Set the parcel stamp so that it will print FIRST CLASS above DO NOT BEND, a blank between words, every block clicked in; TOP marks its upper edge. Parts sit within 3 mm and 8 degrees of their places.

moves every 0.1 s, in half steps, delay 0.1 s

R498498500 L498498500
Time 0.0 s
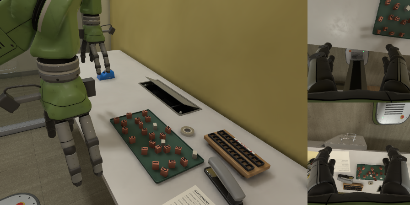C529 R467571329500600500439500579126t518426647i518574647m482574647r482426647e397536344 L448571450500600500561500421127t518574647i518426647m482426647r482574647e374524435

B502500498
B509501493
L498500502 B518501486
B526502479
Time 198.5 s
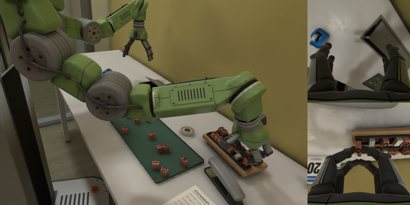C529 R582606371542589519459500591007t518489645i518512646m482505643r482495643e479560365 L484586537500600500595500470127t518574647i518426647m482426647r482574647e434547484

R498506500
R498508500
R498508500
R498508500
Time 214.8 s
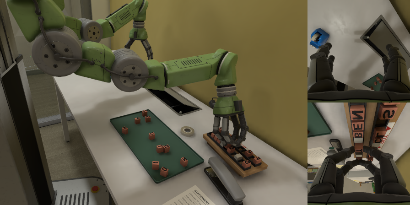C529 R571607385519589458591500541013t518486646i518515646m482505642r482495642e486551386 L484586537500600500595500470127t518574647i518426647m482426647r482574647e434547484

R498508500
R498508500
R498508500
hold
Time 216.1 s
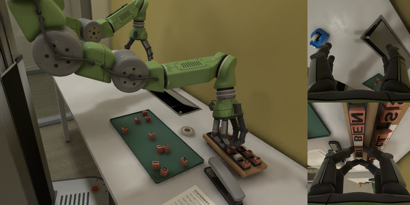C529 R571609385519589458591500541016t518484646i518516646m482506643r482494643e486551386 L484586537500600500595500470127t518574647i518426647m482426647r482574647e434547484

Rt500499499i500501499m500501499r500499499
R498496500t500498500i500502500m500502500r500498500
Rt500495500i500504500m500509502r500492502
R500496498m500510503r500490503
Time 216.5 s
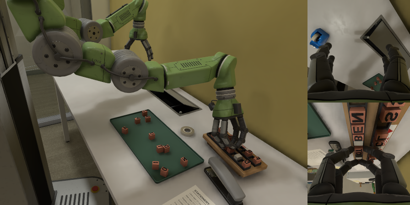C529 R571609385519589458591500541020t518482646i518519646m482508643r482492643e486551386 L484586537500600500595500470127t518574647i518426647m482426647r482574647e434547484

R498490498t500498500i500502500m500510503r500490503
R498482498t500502500i500497500m500501502r500498502
R498478500t500504500i500495500m500498501r500502501
R498480498m500496500
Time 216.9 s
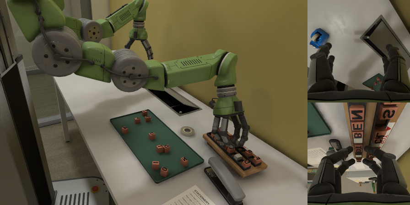C529 R571606385519589458591500541024t518480646i518520646m482517646r482483646e486551386 L484586537500600500595500470127t518574647i518426647m482426647r482574647e434547484

Rt500504500i500495500m500495500r500504500
Rt500504500i500495500m500495500r500504500
Rt500504500i500495500m500496500r500504500
R498500500t500504500i500495500m500495500r500504500
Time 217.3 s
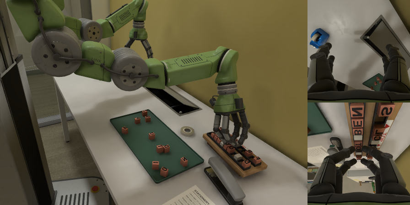C529 R571604385519589458591500541013t518485646i518514647m482511647r482487646e486550386 L484586537500600500595500470127t518574647i518426647m482426647r482574647e434547484

Rt500504500i500495500m500495500r500504500
Rt500504500i500495500m500495500r500504500
Rt500504500i500495500m500496500r500505500
R498500498t500504500i500495500r500505500
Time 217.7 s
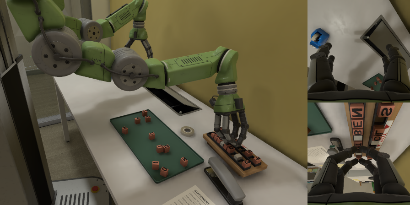C529 R571605386519589458591500541002t518490646i518508647m482506647r482492647e486550386 L484586537500600500595500470127t518574647i518426647m482426647r482574647e434547484

R496510498t500504501
R492520497t500504501
R490524497t500507496i500488494m500486494r500513494
R491530495t500519489i500472483m500471483r500529483
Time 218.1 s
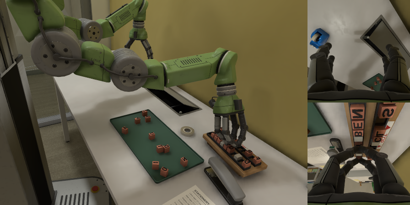C529 R571606385519589458591500541000t518494647i518507647m482507647r482494647e486550386 L484586537500600500595500470127t518574647i518426647m482426647r482574647e434547484

R491532495t501528481i500459470m500459469r500540469
R491526495t501528481i500458469m500459467r500542467
R496504498
R502484500r500541468
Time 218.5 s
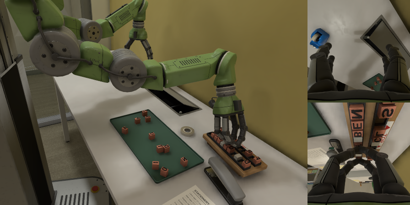C529 R571606385520589458591498541000t518496645i518505645m482504646r482495646e486551385 L484586537500600500595500470127t518574647i518426647m482426647r482574647e434547484

R504478500t500527482
hold
hold
hold
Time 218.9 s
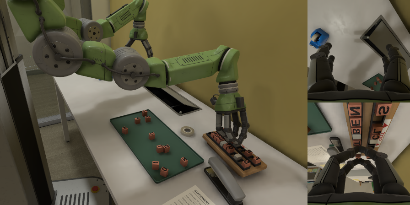C529 R572604386519589458591500541000t518496645i518505646m482504646r482495646e487549386 L485586537500600500595500470127t518574647i518426647m482426647r482574647e434547484

R489498495500502500500i500460470m500460469r500540469
R475500491498504500500t500517489i500470481m500471480r500529480
R453500486498508498500t500498497i500496495m500496494r500504494
R432498483498514498500t500484501i500515501m500515500r500485500
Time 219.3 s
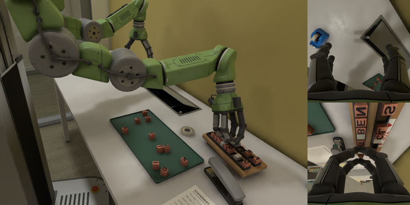C529 R568603385518588457592500539000t518495645i518505646m482505646r482495646e485550385 L485586537500600500595500470127t518574647i518426647m482426647r482574647e434547484

R406498476496520500500t500483502i500519502m500518501r500482501
R385498470494524499500t500487502i500517502e420530478
R371500466494526499500i500508501m500508501r500492501e409532473
R367502465494526501500t500499500
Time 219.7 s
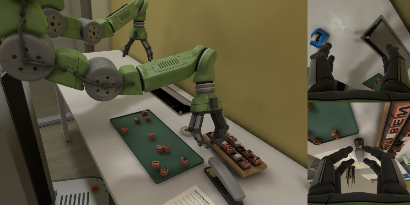C529 R547603379513587453597499526027t518478646i518521647m482521647r482479646e470556381 L484586537500600500595500470127t518574647i518426647m482426647r482574647e434547484

R371506466494526501500
R377514467494526501500t500501500
R397524471494524501500i500499500m500499500r500501500
R418532478496518501500
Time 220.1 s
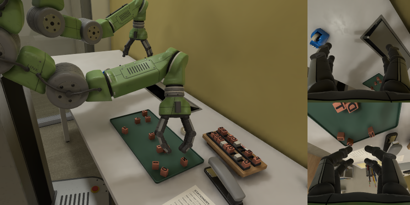C529 R521605372505585448600499508028t518478646i518522647m482522647r482478647e450559374 L484586537500600500595500470127t518574647i518426647m482426647r482574647e434547484

R443532485496512501500
R465524492498508502500
R484514496
R494504497
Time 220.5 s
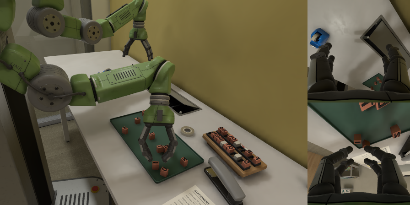C529 R511611369501584446600500500027t518478646i518521647m482521647r482479647e441559370 L484586537500600500595500470127t518574647i518426647m482426647r482574647e434547484

hold
hold
R498514498
R498526498500502500500
R498528500
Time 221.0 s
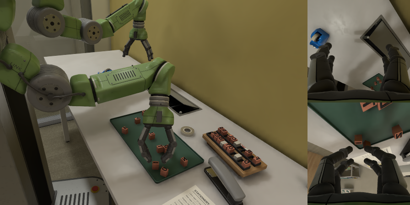C529 R510612369500584446600500500027t518478646i518521647m482521647r482479647e441560370 L484586537500600500595500470127t518574647i518426647m482426647r482574647e434547484

R498522500t500502500i500497500m500497500r500503500
R498514500500500500500t500505500i500494500m500495500r500505500
R498506498m500495500
Rt500504500i500495500m500495500r500505500
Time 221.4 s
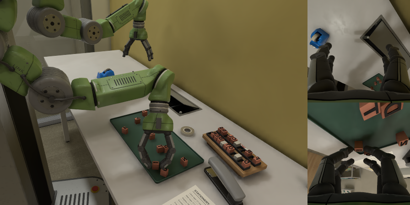C529 R510617369499584445600500499022t518481646i518519647m482519647r482481647e441561370 L484586537500600500595500470127t518574647i518426647m482426647r482574647e434547484

Rt500501500i500497499m500497499r500502499
Rt500504498i500492496m500493497r500506497
Rt500506497i500489495m500492496r500508496
R498498500t500507497i500491496
